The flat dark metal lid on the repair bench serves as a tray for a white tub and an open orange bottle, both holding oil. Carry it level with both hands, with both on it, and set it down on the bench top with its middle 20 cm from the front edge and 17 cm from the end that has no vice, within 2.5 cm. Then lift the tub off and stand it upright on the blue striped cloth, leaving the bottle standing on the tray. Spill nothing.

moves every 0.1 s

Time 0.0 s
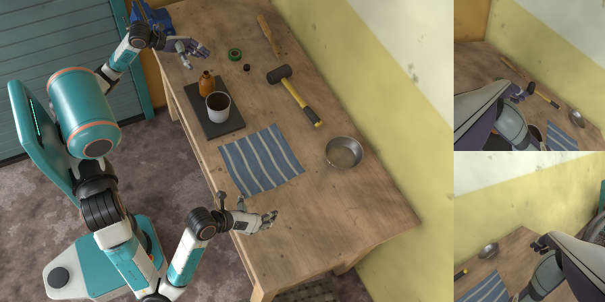C560 R523794367537556574587507451093t515490622i521603619m504605623r487605619l472601598e445827302 L471775498572541444451472417093t515510622i521397619m504395623r487394619l472398598e375815506

hold
Lt507496501i500497499m500499500
Lt534477501i501491496m500490498r500496499
Lt556447489i503477487m500481494r498486493l497496497
Lt552421469i505470479m500465482r497476485l494491493
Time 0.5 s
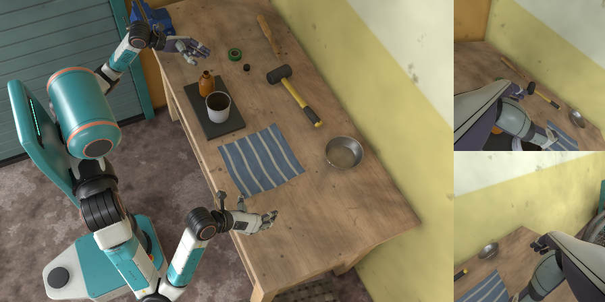C560 R523794367537556574587507451093t515490622i521603619m504605623r487605619l472601598e445827302 L471775498572541444451472417089t547490623i522387615m504386621r487390618l471398598e375815506

Lt517412454i504473478m500469481r496470477l491485487
Lt487432459r497478480l491485485
Lt479463477i501494493m501490491
Lt486485491m501493493
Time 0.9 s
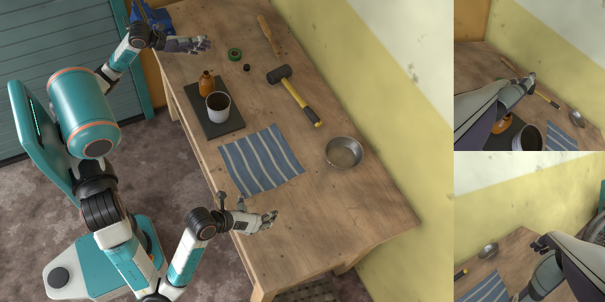C560 R523794367537556574587507451093t515490622i521603619m504605623r487605619l472601598e445827302 L471775498572541444451472417028t563401576i526361593m504355602r483360595l461381583e375815506

Lt493495497i501499498r499499498l499498497
Rt507504501i500503499m500501500 Lt496498500i500499499
Rt534523501i501509496m500510498r500504498
Rt556553489i503523487m500522492r498514493l497504497 Lm500499499
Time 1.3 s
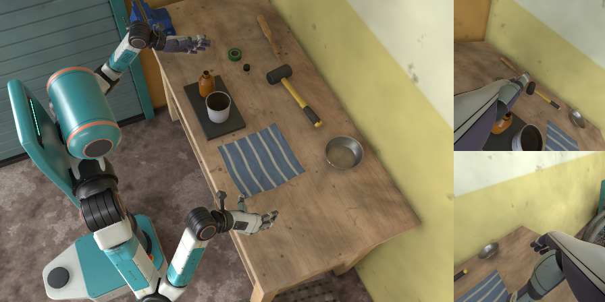C560 R523794367537556574587507451093t519492623i521605619m504606623r487605619l472601598e446827302 L471775498572541444451472417027t557396573i527359592m505350597r482359593l460379580e375815506

Rt552579469i505530479m500531485r497523486l494509493 Lr500500499
Rt517588454i504527478m501530481r496529478l491515487 Li500500499
Rt487568459i503515485m501520485r497521483l491515485
Rm500511490 Li500501500
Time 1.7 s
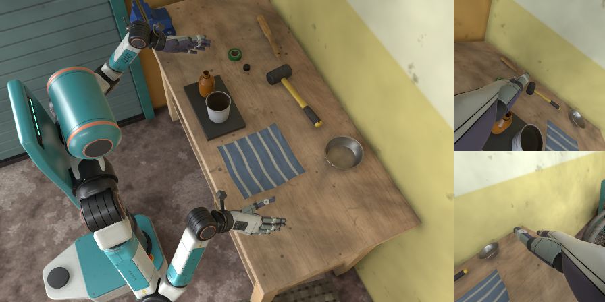C560 R523794367537556574587507451036t572589582i526638595m505642604r484636599l463616587e446827302 L471775498572541444451472417027t556396574i527360592m505349596r482359593l460379580e375815506

Rt486514492i501502497m500506495r499506493 Li500500501
Rt493505498m500504497r499503496l499502497
R499500503500500501500m500503497 L500500501
R498500508501499502500t497500502 L499502502499500501500
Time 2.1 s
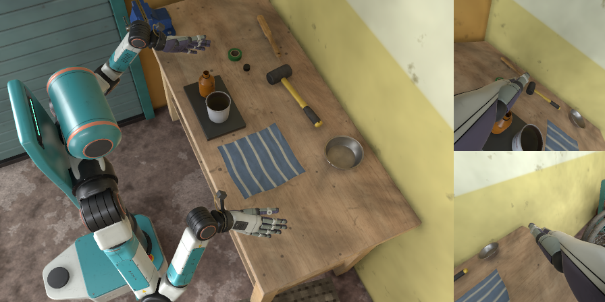C560 R522794368536557574587508451025t557604574i527640592m504649598r482641593l460621580e446827302 L471775499572541444451472417027t556396574i526360592m505349596r482359592l460379580e375815506

R497501519503499504500t499500501m500502498 L499505504497500502500i500500499
R494503530504498506500m500500499 L499508507495500503500
R491503540505497508500 L499511510493500503500
R488504546507497510500t501500500 L499514511493500504500
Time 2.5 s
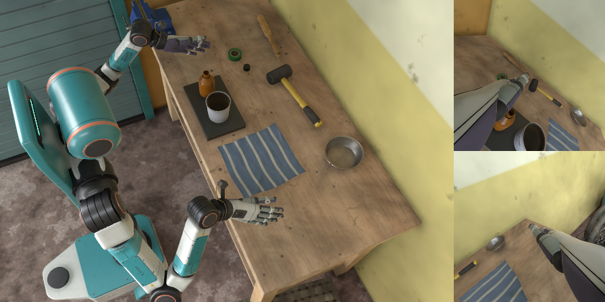C560 R520796380529555578587518455026t556604575i527640592m504649597r482641593l460621580e453828310 L471779501570540441453464419027t556396574i527359592m505349596r482359592l460379580e374816505

R486504549507496511500 L499515511493500505500i500501500
R485504550507496511500t499500500 L499514511492500505500
R485504550507496511500t497501500 L498514511492500505500
R485504549507496511500e512504540 L498515511492500505500
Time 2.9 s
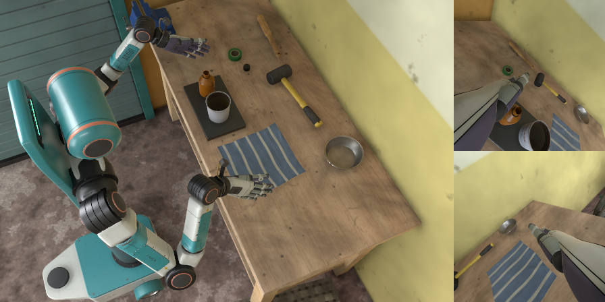C560 R513797402516550585585537462026t557603575i527640592m504649597r482641593l460621580e461831328 L470785506567538436456452424026t556396574i526360592m505349596r482359592l460379580e373817504

R485504549507496511500t496502500e508504540 L499516510492500504500i500500501
R485504549507497511500t501500500e503504542 L500516509492500504500
R484505550507497511500e499504542 L499516509492500505500
R484505550507496511500e499502537 L498516509493500505500i501500500
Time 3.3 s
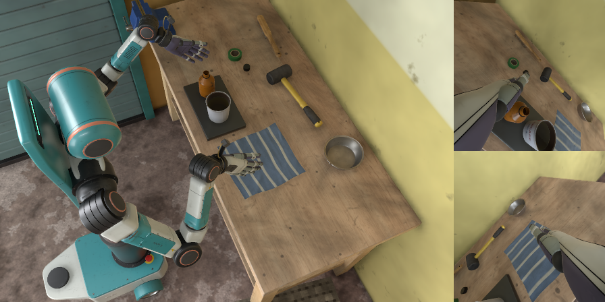C560 R506799424504543590579555471026t555604575i527640592m504649597r482641593l460621580e462833346 L470792510565534432459440431027t556396574i526360593m505349596r482359592l460379580e372818503

R484505549507496511500t502499500e503498527 L499516508493500505500i500500499
R484505549507497511500t501500500e508494518 L500516507492500505500
R484506549507497510500t499500500e512490511 L500517505493500504500
R484507549506497508500t499500500e515487508 L499518505495499504500
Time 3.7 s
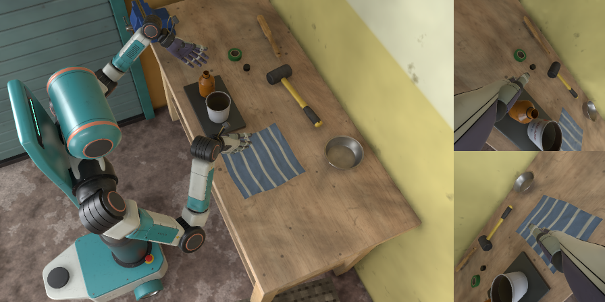C560 R498801447492533594570569482026t557603575i527640592m504649597r482641593l460621580e465830355 L470800513563530428464430439026t556396574i527360592m505349596r482359592l460379580e372819503

R484509544504498505500t498501500e512489511 L499516503496500503500i500500501
R486511537t500501500e509491512 L499514501498500501500
R489510527t499501500e506493509 L500511500i501500500
R493508516500500500500t499501500e502497507 L500506500
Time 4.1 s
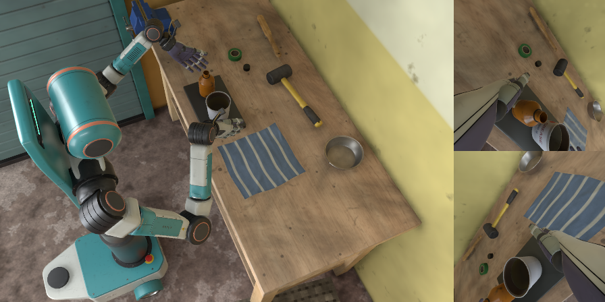C560 R492806464489529595567573485026t556604574i527640592m504649597r482641593l460621580e470826360 L469806514562529427466427441027t556396574i527360593m505349596r482359592l460379580e371821501

R496505508t499500500 L500503500i500500499
Rt498501500
Rt501500500
Li500500501
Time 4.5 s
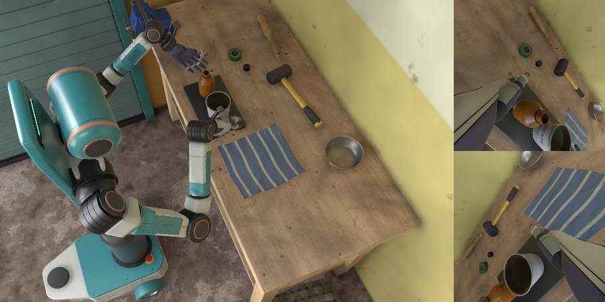C560 R491807466489529595567573485025t555604574i527640592m504649597r482641593l460621580e469826361 L470807514562529427466427441026t556396574i527360592m505349596r482359592l460379580e371821501

Rt502499500
R500501500t498501500 L500501500
R500504500 L500503499
R499509502t499500500 L500508499i500500499
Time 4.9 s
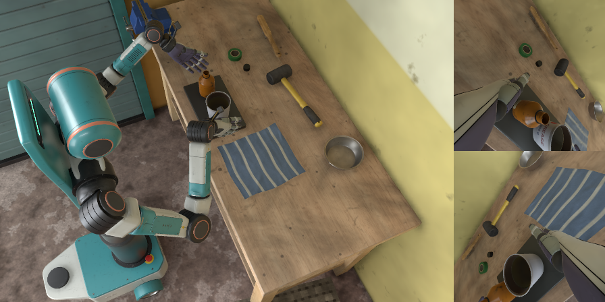C560 R491808466489529595567573485026t556604574i527640592m504649597r482641593l460621580e469827361 L470808514562529427466427441027t556396574i527360593m505349596r482359592l460379580e370821500

R498514503t499500500 L500514499
R498518504t501499500 L500519499
R498522505t501500500 L501522498
R498519506 L502519496
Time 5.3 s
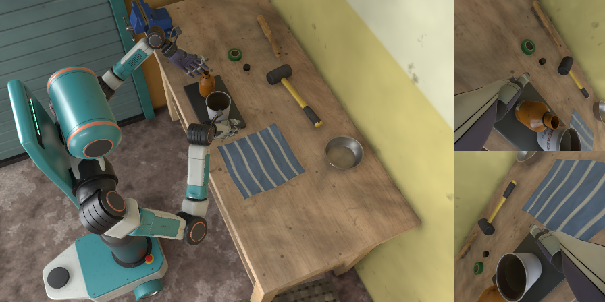C560 R490816468489529595567573485026t555604574i527640592m504649597r482641593l460621580e465830360 L470816514562529427466427441027t556396574i527360592m505349596r482359592l460379580e369824497

R497513507 L502513494i500500501
R496507509e499500504 L503507492
R495503510t501500500 L504503490
R495501511 L505501489r499501501
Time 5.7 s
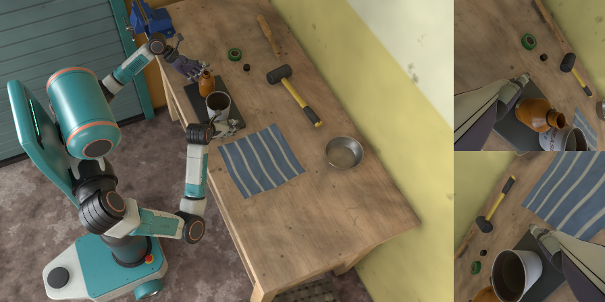C560 R489819471490529595567572485026t556604574i527640592m504650596r485642592l460621580e464830361 L471820511562529428466427441027t556396574i527360593m505349596r484358592l460379580e368827495

R495501512m500501500 L505501489r499501501
R495501511t497501500m500499503r496498503l500500499 L505501489i500500499m499500500r498501502
R495501510t497501500l500499501 L505501489l500501501
R495500508t499500500m500497504r495496506l500497504 L504500491m499503504l500502503
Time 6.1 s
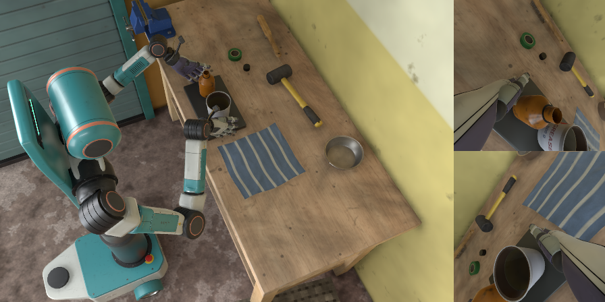C560 R488820474491532594568571482028t555604574i527640592m505654591r485646587l460624576e464830365 L472820509563532429467428439028t556396574i527360593m505346591r484355587l460377577e369827495

R495499507m500496506r495493509 L503499493r498504506
R495497507l500496506 L503497493m500505507r498506508
R495495506m500495507r495492510l500495506 L502495493i500500501m500506508r498507510l500505507
R495492506m500494508r495491510l501495507 L502492493m500507508r498509512l501506507
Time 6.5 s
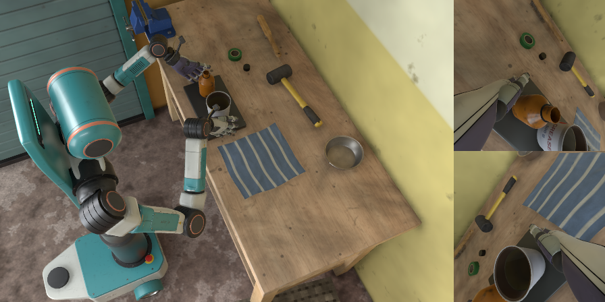C560 R488819474491533594568571481028t555604574i527640592m504654592r483646587l459624576e464829365 L472819508563533429468428438029t556396574i527360592m503345590r482354586l459376575e369827495

R495489506m501494508r496490511l501494508 L503489493m501507509l501506508
R494487506m502493508 L503489492m501508510r500510512l502506508
R494487507m503493509r497492509l502494508 L503491491m502507509r500510512l502506507
R494489507m504493509r497492509l503493509 L503493491i500500499m502508509r501510512l502507508
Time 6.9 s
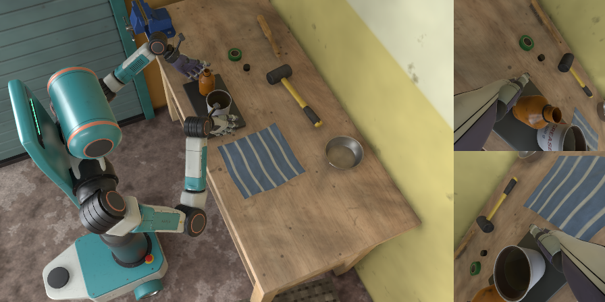C560 R488817474491533594567571481028t555604574i527640592m502653592r481645588l458623577e465828367 L472816509563533430468428438028t556396574i527360593m503347592r481355588l459377578e370825497

R494491507m504491511r498492510 L503494491m502509510r501511512l503507508
Rm504489512r498491511l504492510 Lm503509510r501511512l503509510
Rm505489512l504491510 Lr501511512l503510511
Rm505489512r499489513l504491511
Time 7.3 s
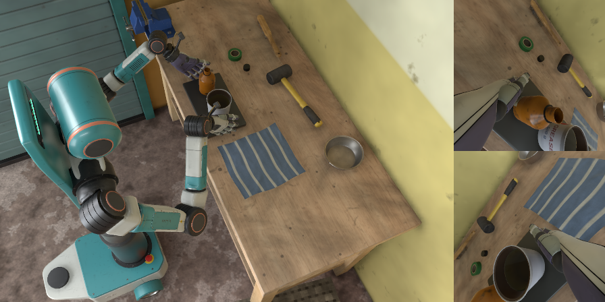C560 R489816473491534594567571481027t555604574i527640592m503652594r482644589l459622578e466828367 L472815509563533430468428438027t556396574i527360592m504348594r482357590l460379579e370825497

Rr499488513 Li500500501m502508510l502510511
Rm504490511 Lm502509510r500511512
R493494508m504489511l503490511 L505497489m502510511l502508509
R494493507m504489511r497488512 L506496487m502511512r500512512
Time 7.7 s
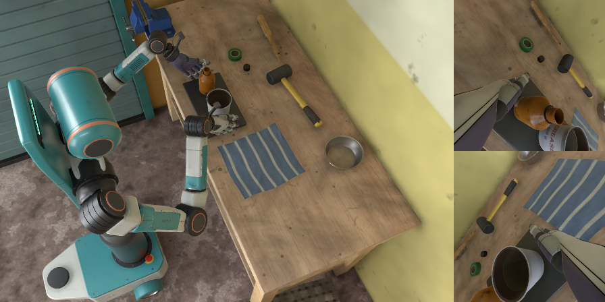C560 R489816473492534594568571480027t555604574i527640592m504651595r483643591l460621580e466828367 L472815509563534430469429437027t556396574i527360593m505349596r483358591l460380581e370825497

R496491503m504489511r497488512 L508495483m501511512r500512512
R498489499m504489511r497488512 L510493478i500500499
R501486495m504488512r497488512e503499491 L513490473m501511512r500512512
R504484491e505498488 L516488469
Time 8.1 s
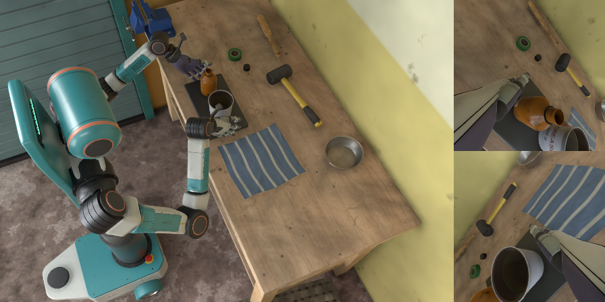C560 R491813469492535593567571480026t555604574i527640592m504650596r483642592l460620581e468827364 L475812505563534430469429437026t556396574i527360592m505350596r483358592l461380581e372824497

R508483485l503491509e505499484 L519487463m501512512r500512512
R510484480l503491509e504500480 L522487458
R513485476e504500476 L525488453r499512513
R516487472e503500471 L527490449i500500501
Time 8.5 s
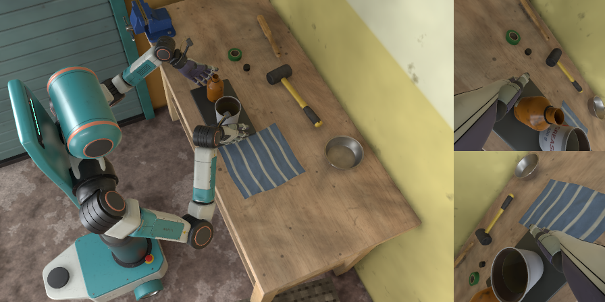C560 R499808456492535593568571479026t555604574i527640592m505649597r483641593l461620582e472825354 L482808493563535431469429437026t556396574i527360592m505350597r483358592l461380581e380825496

R518490468m503489512e501500467 L529492446
R518493466e498500465 L530494444
R519495466m503490511r496489511e496500464 L530496443r500514514l501507508
R519496466m503491510e494499465 L530497443
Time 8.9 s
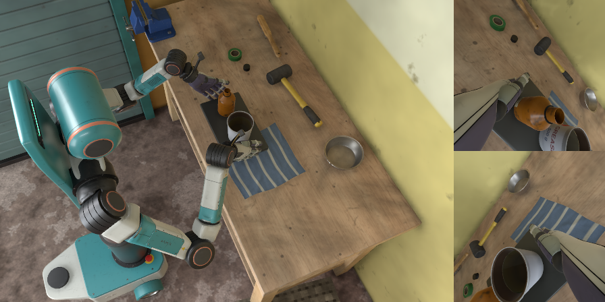C560 R510807438492535593568571480026t555604574i527640592m504649598r483641593l461619582e473823338 L494807475563535431469429437026t556396574i527360593m504350597r482358593l460380581e393827491

R519496466m503488512l502492508e493498467 L531497443i500500499
R519496466m503487512e492497468 L530497443r500514514
R519496467l502493508 L530497443r500514513
R519496467m503489511r496489510 L530497443m501511511
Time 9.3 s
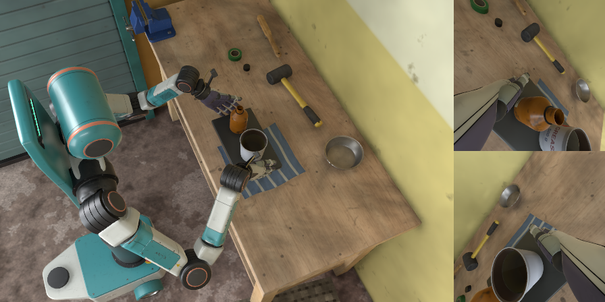C560 R522807419492535594568571480026t555604574i527640592m504649598r483641593l460619582e472819322 L505807456563535430469429437026t556396574i527360592m504351597r482359593l460380582e407827482

R519496467m504491509l503493507 L530497442
R519497467l503493507 L530496442r500511511e527496478
R520497467l503493507 L529495443i500500501e526488489
R520497467 L529496443e527483495
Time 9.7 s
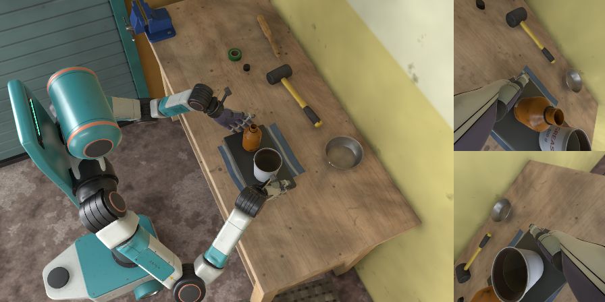C560 R533807400492534594568571480026t555604574i527640592m504650597r482642592l460620581e469815310 L517807437563535430469429437026t556396574i527360592m504351597r482359593l460380582e419824476

R520497467 L529497443l502507507e528485488
R520497467 L529496443m501510510e528491474
R520497467r497488512 L528495443i500500499l502506507e526494465
R520497467 L528495443r500511511l502507507e524494461
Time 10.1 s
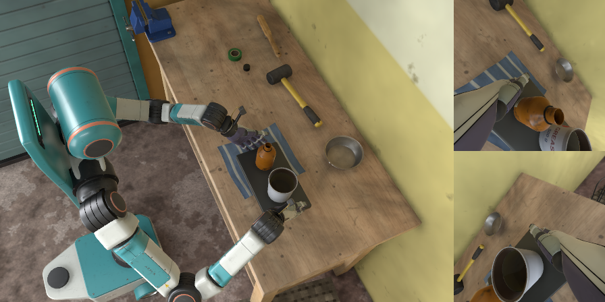C560 R545807381492534594568571480026t555604574i527640592m504650597r482642592l460620582e468810302 L529807418563535430469429437026t556396574i527360593m504351597r482359593l460380581e431818469

R520499468 L528497443e523491463
R520501468 L527499443l502506507e524483474
R518504471 L526501446l502507507e523478483
R516508476l503494507 L523504451i500500501r500512511e520478484
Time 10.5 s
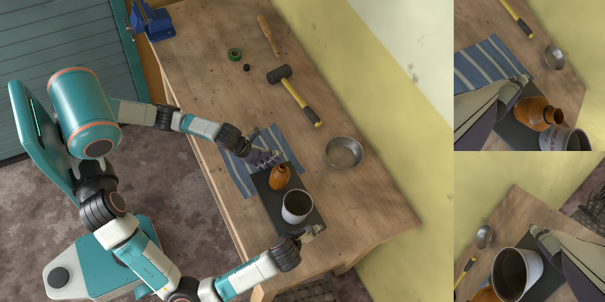C560 R556808362492534594568571480026t555604574i527640592m504650596r482642592l460620582e469806299 L540809399563535430469429437026t556396574i527360592m504350597r482358593l460380581e441810459

R513512482m503489511r496488512 L519508458l502507507e516481486
R509515488 L515511464e512484489
R505515495l502494507 L511512470m502509510r500512511l502507507e509488491
R502513499 L508510474i500500499r501513512e507491492
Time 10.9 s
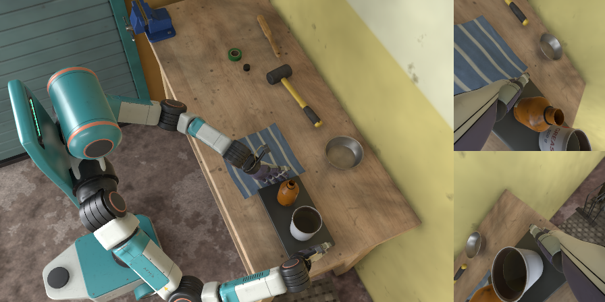C560 R562816352492534594568571480026t555604574i527640592m504650596r482642592l460620582e470805300 L547816389563534430469429437026t556396574i527360593m504351598r482359593l460380581e447801456

R500510504l502495506 L506507478i500499499e505494494
R498507508 L504503482i500500499l502506507e503497495
R496504511l502495505 L501500485m501508509e501498497
R495502512l503495505 L501499486e501498498
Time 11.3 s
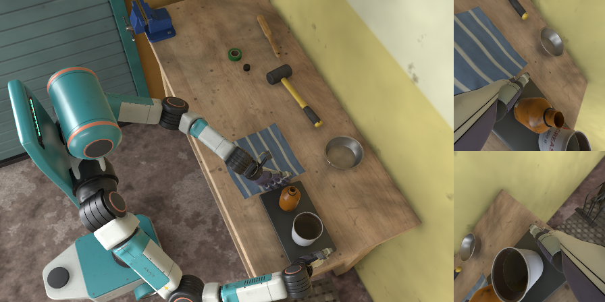C560 R563820349492534594568571480026t555604574i527640592m504650596r482642592l460620582e470806300 L548820387563534430468429437026t556396574i527360592m506351598r484359593l461380581e449798456

Rm504489512l503496505 Lm499507507r498513512l501507508e501500498
Rl503495506 Lm499507508
Rr496487512 Li500500501
Rm503489511l503494507 Lm498507507r497512512l500506507
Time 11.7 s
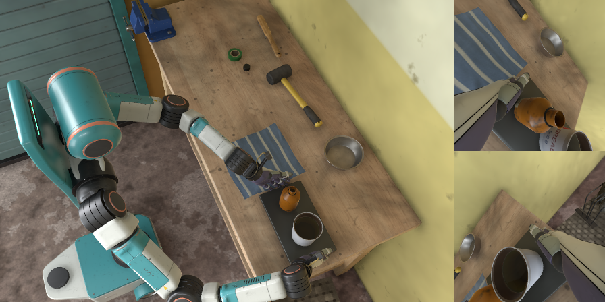C560 R563820349493534594568570480026t555604574i527640592m505650597r483642593l460620582e469806300 L548821387563535431469430436026t556396574i527360592m506352599r484360594l462380582e449797456

R496500512m503488512 Lm498506506l500507507
R497500510l503494506 L500498489l500506506
R497499508r496488512l503493507 L499498492m498506505r496510510l500506506e498502504
R499499504r496488512 L497497497m497505505r496509509e498498511
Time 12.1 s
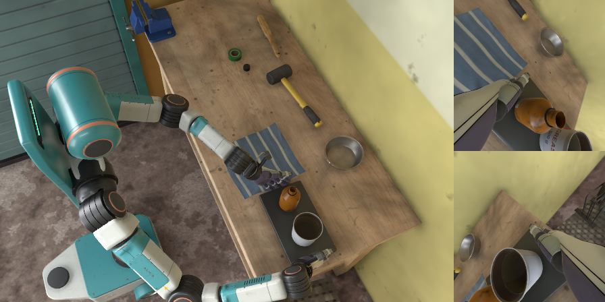C560 R564820349492534594568571480026t555604574i527640592m505649598r483640594l461618584e470806300 L548820387563534430468430436025t556396574i527360593m506352600r484361595l461382583e449796457

R501499500m503490510l503497503 L495497502m497505504r496508508l499505505
R501497497r496490509l502498502 L493495505r497508508
R500494494m503493506r496491508 L492492507r497505505l501503503
R498488492m502497502r497493506l498504496 L490486509m500503501r499503503
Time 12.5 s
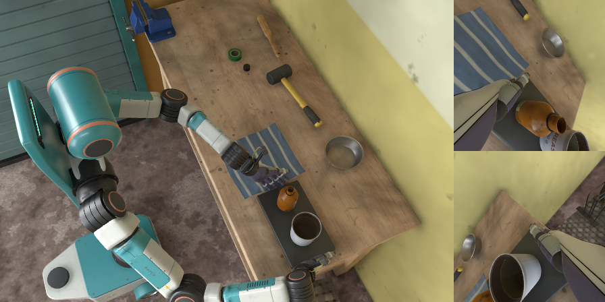C560 R565820346490532594567572483022t555604574i527640592m506642605r481634601l463615587e471804301 L546819389562531428466428439023t556396574i527360593m503356603r480364599l460386588e447797463

R495480491r499497502l498505495 L487480511m501498498r500501501l500495495
R493478491m498506494r499500500l498505495 L485478511m502496496r502496495l500494494
R493479491m497507493r502506494 L485479511m501495496r503493492l500495494
R495483492m498507493r504509492 L488483508500500500500r503493493l500497497
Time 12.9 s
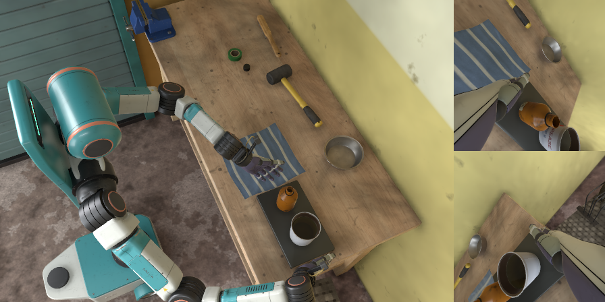C560 R562811342490529595567573485023t555604574i527640592m506644602r479631603l461620582e470801298 L539810394562529427466427441024t556396574i527360593m504354600r481363597l461381583e445796470

R496488495m499505495r504508493l499501499 L493488505m500498498r501496495
R498493497r502507493 L497494503m500497498
hold
R499499500 L499499500r500499499l500500499
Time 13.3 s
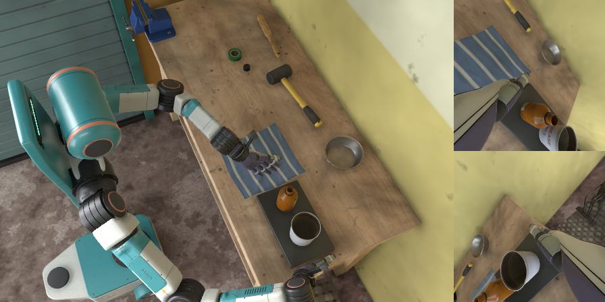C560 R561808341489529595567573485026t555604574i527640592m505649597r482641594l460621581e470800296 L537807396562529427466427441026t556396574i527360593m504350597r482358593l461380581e445795472

Lr501500500
Lm500499499r501500500
Lr500501500
Rt501500500r500501499 Lr499500500
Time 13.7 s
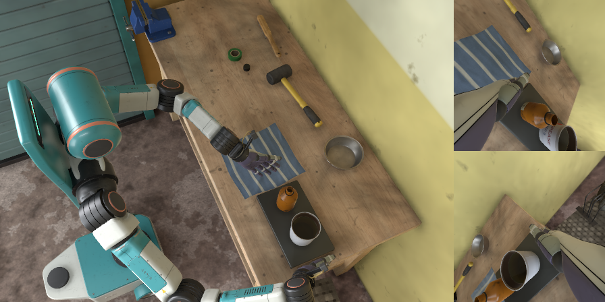C560 R561808341489529595567573485026t555604574i527640592m505649597r482641593l460621581e470800296 L537807396562529427466427441026t556396574i527360593m504350596r483359593l460379581e445795472

Rt517489504i499499501
Rt530460519i497496504m499496503r501501499l501501499
Rt521425534i495495504m499492504r503496504l503502498
Rt484400537i495494504m499488504r504495504l506502497 Lr500500499
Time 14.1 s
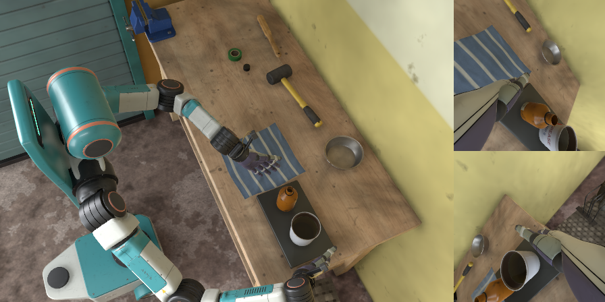C560 R561808341489529595567573485056t582570592i524637595m504646600r483641593l461621580e470800296 L537807396562529427466427441027t556396574i527360593m504349596r482358593l460379581e445795472

Rt440399518i497495503m500487502r504492506l507503497
Rt439429500i499496502r502496502 Lr501500500
Rr501497502
Rt482483490m500498500r501498501 Lr500500501
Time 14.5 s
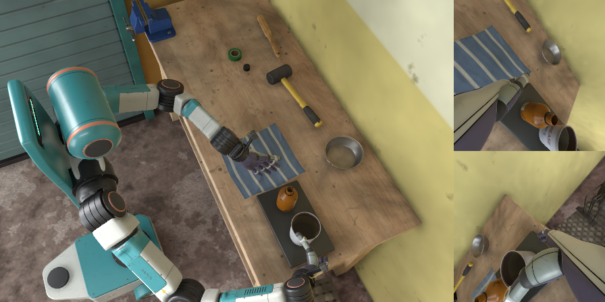C560 R561808341489529595567573485093t527473613i521632598m504633602r487635598l467624577e470800296 L537807396562529427466427441027t556396574i527360593m504349596r482358592l460379581e445795472

Rt494493493
Rt495503499i500497502m500498502r500496503l501499502 L499499502
R499500501499500498500t498508505i500494505m500495505r500493506l502496505 L496498507502500499500r500500499
R498500502498500496500t498510508i500491508m500491508r500490508l502494508 L491497515504501498500
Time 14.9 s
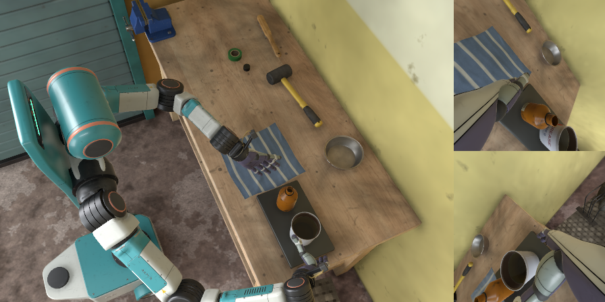C560 R561808341490530595568572485093t515468608i521628600m504630604r487630601l469623579e470801296 L537807397562530428465428440027t556396574i527360593m504349596r482358593l460379581e444795473

R497500503497500493500t500512508i500490509m500489509r500489509l503492509 L484495528508503496500
R497500505495500490500t500510506i500490509m500489509r500489509l502493508 L478493538510503495500e479504532
R496501506494499487500t500503502i500490507m500491507r500492507l501492508 L476492543511503495500r500501500e475503535
R496502507494499486500i500496503m500496503r500497503l501498503 L475492543512504495500e473497537
